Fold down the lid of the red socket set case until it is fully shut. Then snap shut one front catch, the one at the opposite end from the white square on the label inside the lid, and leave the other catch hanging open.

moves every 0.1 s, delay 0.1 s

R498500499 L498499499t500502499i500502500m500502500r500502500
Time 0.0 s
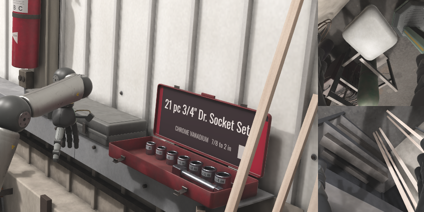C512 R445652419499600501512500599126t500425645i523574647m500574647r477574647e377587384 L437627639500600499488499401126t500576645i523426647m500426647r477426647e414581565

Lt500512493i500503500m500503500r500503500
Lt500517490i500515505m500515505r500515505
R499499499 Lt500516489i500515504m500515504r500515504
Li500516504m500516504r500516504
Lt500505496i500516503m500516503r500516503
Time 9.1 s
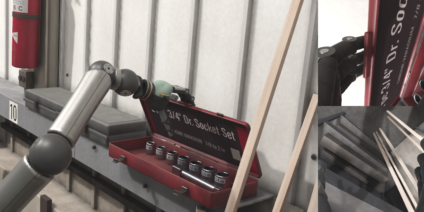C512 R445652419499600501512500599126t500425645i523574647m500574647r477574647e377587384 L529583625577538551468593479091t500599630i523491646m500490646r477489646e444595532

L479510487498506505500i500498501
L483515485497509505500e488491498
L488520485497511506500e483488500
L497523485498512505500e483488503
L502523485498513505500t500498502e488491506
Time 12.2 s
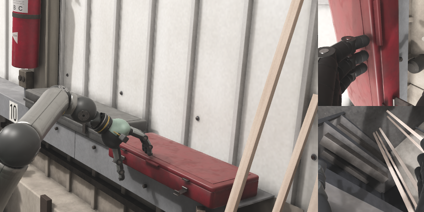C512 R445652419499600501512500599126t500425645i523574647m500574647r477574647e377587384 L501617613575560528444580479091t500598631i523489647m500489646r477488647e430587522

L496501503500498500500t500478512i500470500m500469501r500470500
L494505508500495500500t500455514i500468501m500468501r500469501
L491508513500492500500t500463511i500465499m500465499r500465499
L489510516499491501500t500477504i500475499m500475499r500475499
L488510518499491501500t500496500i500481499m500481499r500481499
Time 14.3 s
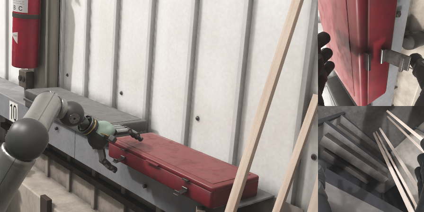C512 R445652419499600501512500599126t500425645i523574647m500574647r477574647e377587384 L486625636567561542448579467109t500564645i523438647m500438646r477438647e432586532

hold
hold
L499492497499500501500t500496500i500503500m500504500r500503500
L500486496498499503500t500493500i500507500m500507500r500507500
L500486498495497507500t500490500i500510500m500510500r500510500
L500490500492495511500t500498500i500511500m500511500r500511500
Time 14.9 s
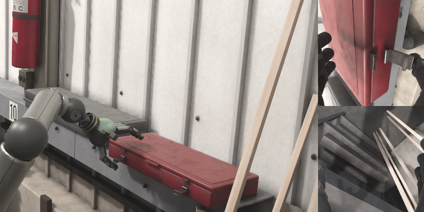C512 R445652419499600501512500599126t500425645i523574647m500574647r477574647e377587384 L486623636565563542447577466103t500562645i523441647m500441646r477441647e432586532

L500493502491493513500t500504500i500511500m500511500r500511500e497497518
L501496503490493513500i500511500m500511500r500511500e495496522
L500497503490493512500i500511500m500512500r500511500e494495529
L500498504489493512500i500512500m500512500r500512500e490495535
L501499505489493512500i500512500m500512500r500512500e483494544
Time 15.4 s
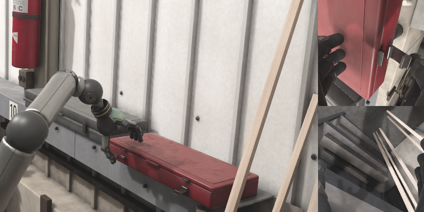C512 R445652419499600501512499599126t500425645i523574647m500574647r477574647e377587384 L486620636544583536436556447088t500564645i523457647m500458646r477457647e430584543

L502499506489494512500i500512500m500512500r500512500e479497553
L503500505488495512500i500512500m500512500r500512500e477503563
L503503505488497512500i500511500m500511500r500512500
L501509505491499508500t500480501i500503499m500503499r500504499
L500515504495499505500t500469500i500507498m500507498r500508498
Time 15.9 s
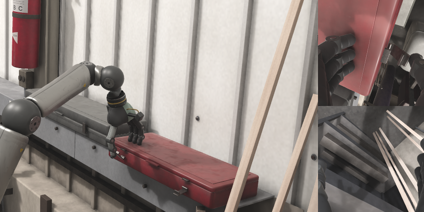C512 R445652419499600501512499599126t500425645i523574647m500574647r477574647e377586383 L488618638521595522433530432076t500564645i523471647m500471647r477470647e419584572

Lt500463497i500510497m500510497r500511497
L499516502497500503500i500510498r500511498
Lt500476495i500517497m500517497r500518497
L499516504t500477495i500518497m500518497r500519497
Li500518497m500518497r500519497
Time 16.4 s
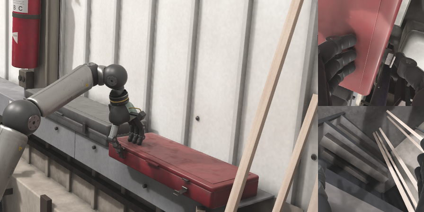C512 R445652418499600501512499599126t500425645i523574647m500574647r477574647e378586383 L488618638520596520433528431049t500539645i523473646m500473645r477471646e419585576

Lt500477495i500517497m500517497r500518497
Lt500477494i500516497m500515497r500517496
Lt500477494i500515497m500515497r500517496
Lt500477493i500515496m500514497r500516496
hold
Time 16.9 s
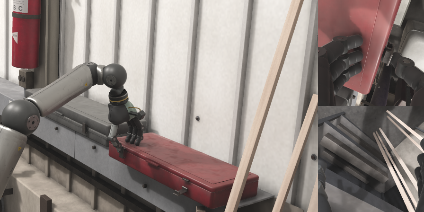C512 R445652418499600501512499599126t500425645i523574647m500574647r477574647e378586384 L487618638520596521433529431036t500535644i523481645m500482645r477483644e418585576

L501518505t500477494i500515497m500514497r500512498
hold
hold
Lt500477493i500511497m500512497r500513497
hold
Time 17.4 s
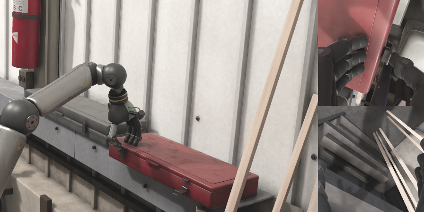C512 R445652418499600501512499599126t500425645i523574647m500574647r477574647e378586384 L487617638520596520433528431029t500534644i523486645m500487644r477484645e418586576

hold
L497517502t500482497i500504501m500505501r500508500
L493514499t500506506i500482507m500483507r500488505
L492506498498500501500t500534504i500455507m500459506r500453504
L491498499500500499500t500545501i500449504m500452503r500452502
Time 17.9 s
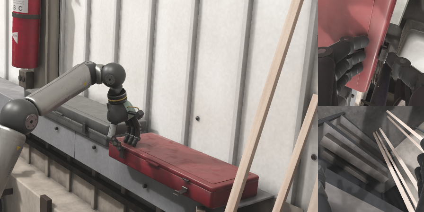C512 R445652418499600501512499599126t500425645i523574647m500574647r477574647e378586384 L486617637519596520433528431028t500530645i523487646m500483647r477481647e417585575

L489487498504500496500t500537496i500453497m500455496r500459496
L483476492507500493500t500520495i500471493m500472494r500478494e492486457
L475475486510500490500t500509497i500486496m500486496
L469477483512499488500r500496498
L466480482513499488500
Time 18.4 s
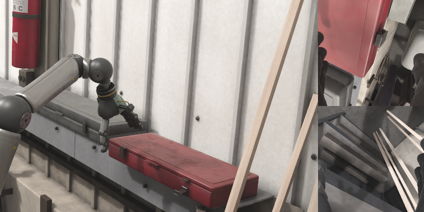C512 R445652420499600500512500599126t500425645i523574647m500574647r477574647e377587384 L478609634531590531437544435126t500574646i523426647m500427647r477427647e415578549

L465485485512500489500
L469491490509500492500
L475496494506500495500
L486500498502500498500
hold
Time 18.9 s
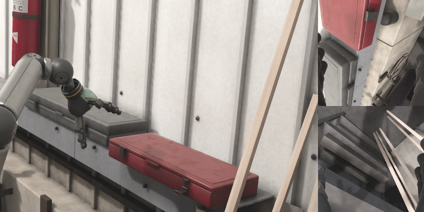C512 R445652418499600501512499599126t500425645i523574647m500574647r477574647e377586384 L464602627544578545446563444126t500576645i523426647m500426647r477427646e415580528

hold
L499500500
hold
hold
hold
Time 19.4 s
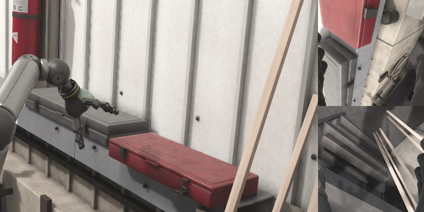C512 R445652419499600501512500599126t500425645i523574647m500574647r477574647e377586384 L463603627544578545446563444126t500576645i523426647m500426647r477427646e414580527

hold
hold
hold
hold
hold
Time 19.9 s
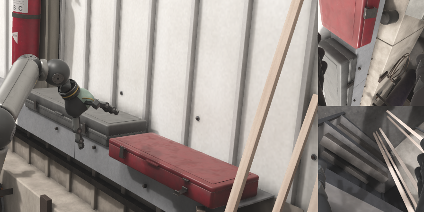C512 R445652419499600501512500599126t500425645i523574647m500574647r477574647e377587384 L463603627544578545446563444126t500576645i523426647m500426647r477427646e414580527

hold
hold
hold
hold
hold
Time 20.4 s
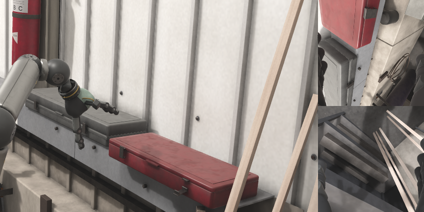C512 R445652419499600501512500599126t500425645i523574647m500574647r477574647e377587384 L463603627544578545446563444126t500576645i523426647m500426647r477427646e414580527

done
